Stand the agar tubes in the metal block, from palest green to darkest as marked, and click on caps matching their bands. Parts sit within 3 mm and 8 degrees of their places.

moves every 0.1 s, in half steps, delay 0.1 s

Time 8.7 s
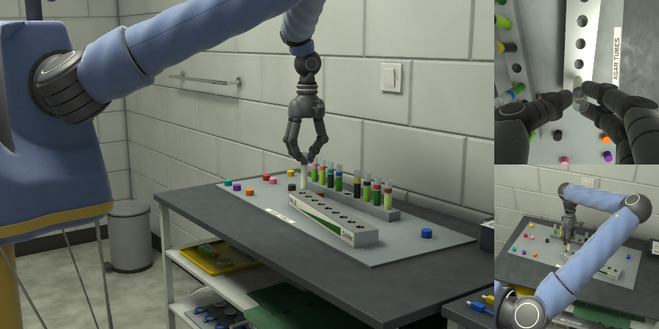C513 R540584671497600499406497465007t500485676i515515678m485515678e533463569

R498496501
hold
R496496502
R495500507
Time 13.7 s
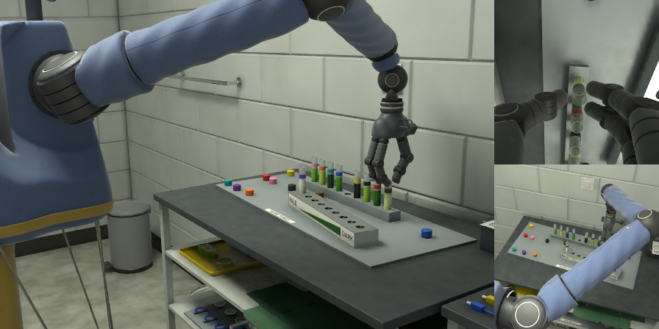C513 R595594641500600500412500453021t500477677i515521678m485521678e536474553

R496512502t500505500i500494500m500494500
R496504500t500505500i500494500m500494500
Rt500505500i500494500m500494500
R497498499t500501499i500499499m500499499
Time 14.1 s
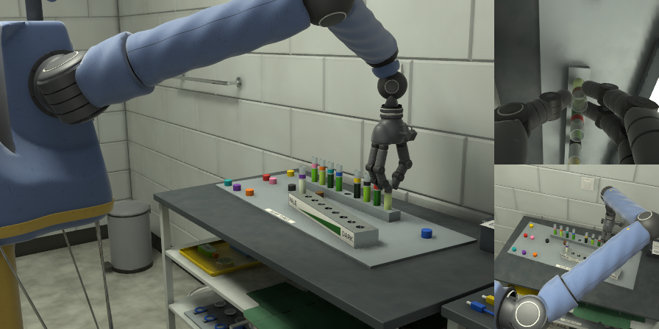C513 R595597641500600500412500453010t500483677i515515679m485515679e537477553

R498498501t500504498i500497498m500497498
R498490501t500507496i500495497m500495497
R496478502t500509496i500493497m500493497
R496458500t500508497
R491444500i500494498
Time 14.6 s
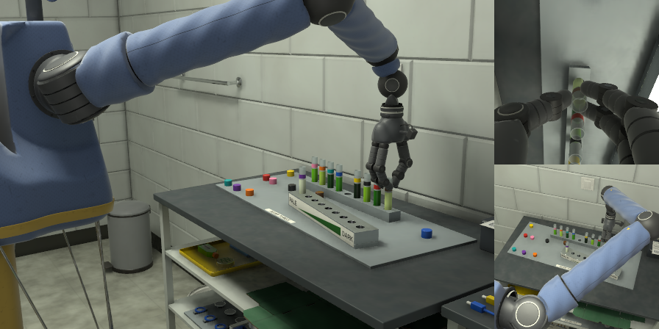C513 R595596641500600500412500453008t500484676i515514678m485514678e537476553

R463446503500504500500m500494498
R431458511499506503500
R413470527499506503500e490474503
R406480544499506503500e492470520
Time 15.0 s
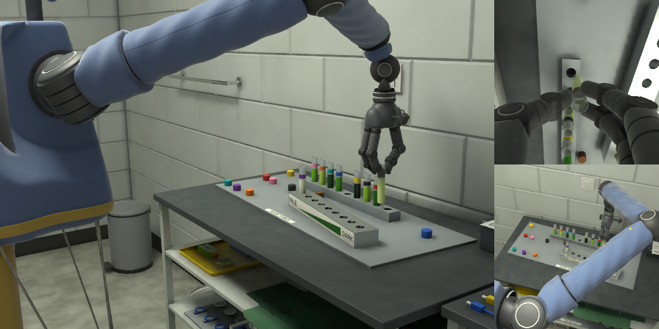C513 R588586642500600500411500455008t500484676i515514678m485514678e535472549

R402484555497506504500
R406490557497506504500
R406496557499506503500
R406498553499506503500e505500531
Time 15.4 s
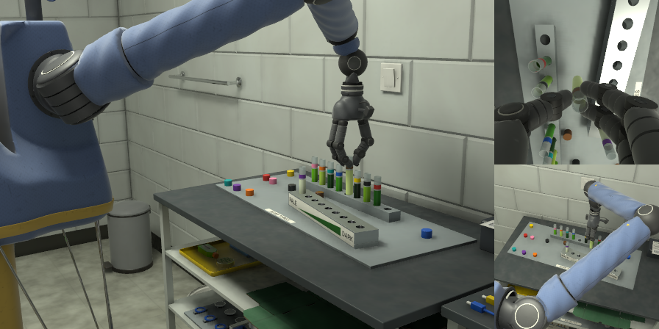C513 R567583652499600499409499460008t500484676i515514678m485514678e533466554

R411500541500506504500e502498526
R419502530500506504500
R438502514499506503500
R461500502
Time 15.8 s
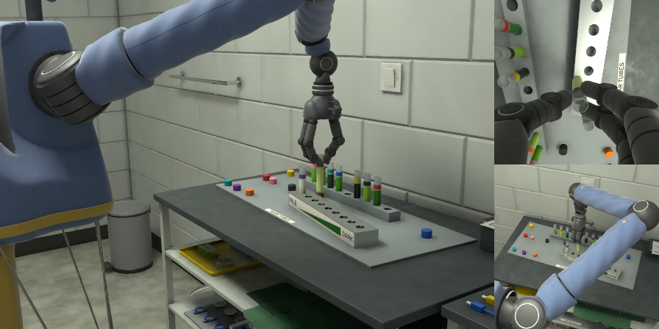C513 R548583661497600499407497464008t500484676i515514678m485514678e534465559

R480500497501502502500
hold
R496498502501500502500
hold
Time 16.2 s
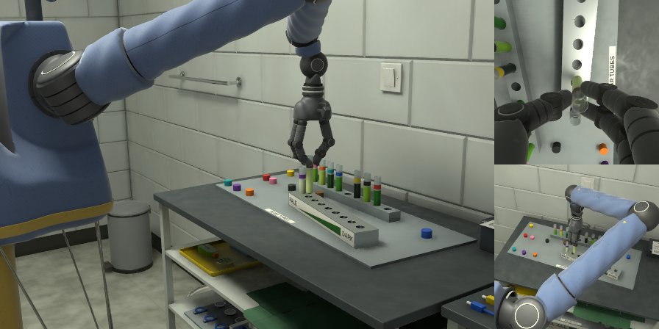C513 R543584661497600499406497466008t500484676i515514678m485514678e534466558

hold
hold
R496500506
R496504513
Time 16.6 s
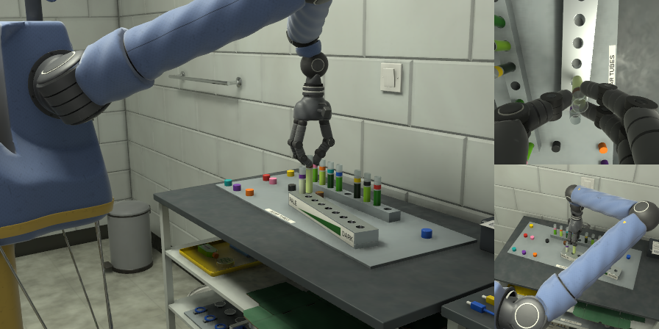C513 R543584662496600499406496466008t500484676i515514678m485514678e534466559

R496506513
R497508508
R497510504
R496516502
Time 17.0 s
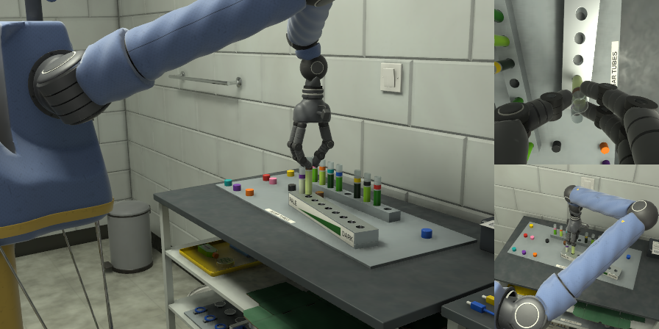C513 R543586664496600499406496466008t500484676i515514678m485514678e535467561

R498524501
R498532501e508518507
R497528499
R496520500
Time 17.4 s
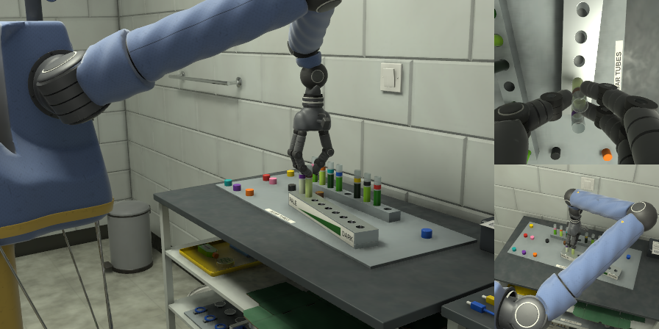C513 R543592664496600499406496466008t500484676i515514678m485514678e536470562

R496510500
hold
hold
R498496501t500505498i500495498m500495498
R498494501t500502499i500498499m500498499
